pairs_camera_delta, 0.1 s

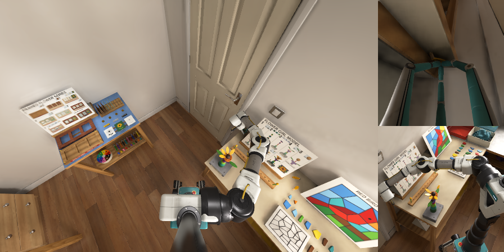R 577 47 1275, 65 33 69, 11 -93 34, 3, tips 0 -7 199, 7 4 200, -7 4 199. Base. Camera 1159, 0 -49 -87

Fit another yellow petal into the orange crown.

position x=-8 y=+6 z=-2 grip=+1 thumb thumb_x=+0 thumb_y=-1 thumb_z=+0 index index_x=+1 index_y=+1 index_z=+0 middle middle_x=+0 middle_y=+0 middle_z=+0 | base forward=+0 left=+0 turn_left=+0.0
